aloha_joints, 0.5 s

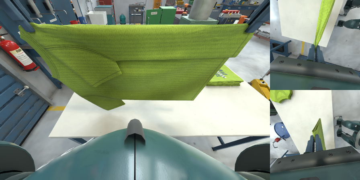R joints 144 58 -106 94 -65 109 -53, 410 -327 1322, 17 0 -99, -99 0 -17, 5. L joints 140 55 -101 96 116 -110 -48, 408 294 1325, 16 0 -99, -99 1 -16, 5. Torso joints 465. Base. Head 0 48. Camera 108 0 1391, 67 0 -74, 0 -100 0
[2.441, 0.957, -1.762, 1.668, 2.019, -1.915, -0.831, 0.04, 2.505, 1.010, -1.857, 1.641, -1.139, 1.910, -0.925, 0.04, 0.465, 0.000, 0.000, 0.000, -0.001, 0.839]

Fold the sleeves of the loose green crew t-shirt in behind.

[2.415, 0.947, -1.767, 1.652, 1.997, -1.893, -0.847, 0.02, 2.479, 1.003, -1.862, 1.628, -1.159, 1.886, -0.939, 0.02, 0.465, 0.000, 0.000, 0.000, -0.001, 0.839]
